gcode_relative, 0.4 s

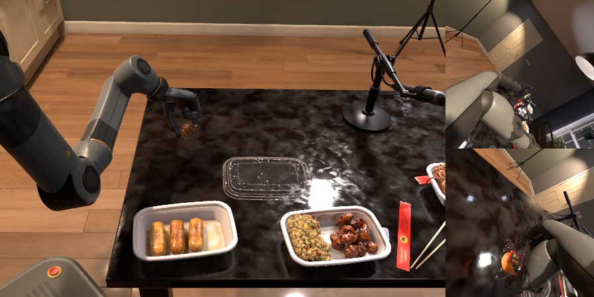R 542 -172 82, 3 -39 -92, 100 -5 5, 32, tips 17 11 124, 26 74 125, 6 44 73, -13 41 65. L 595 106 625, -7 -100 -1, -99 7 10, 96, tips 17 13 122, 29 -106 124, 6 -107 125, -18 -107 121. Camera -63 -870 763, 56 53 -64, 70 -72 2

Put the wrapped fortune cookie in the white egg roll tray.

T1 G91 G1 X0.0 Y0.1 Z0.0 A0.0 B0.0 C0.0 S29.0
T1 M100 (thumb) 0.0 1.4 0.0
T1 M100 (index) 0.4 2.7 0.1
T1 M100 (middle) 0.0 0.0 1.2
T1 M100 (ring) 0.1 -0.5 1.6
T2 G91 G1 X0.0 Y0.1 Z0.0
